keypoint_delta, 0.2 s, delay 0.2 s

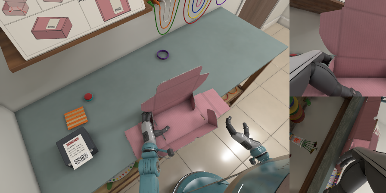R 438 783 319, 15 18 97, -94 -27 20, 73, tips 15 3 125, 21 91 126, 4 91 125. L 47 726 310, 49 53 70, 60 38 -70, 90, tips 33 5 123, 21 -100 125, 4 -101 125. Base. Camera 1547, -2 86 52, 100 2 0

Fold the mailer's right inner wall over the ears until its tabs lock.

R485499532495501500504502499t500501500i500499500m500498500 L506515500480506511501508490t462494498i502505502m500500500 B500500500
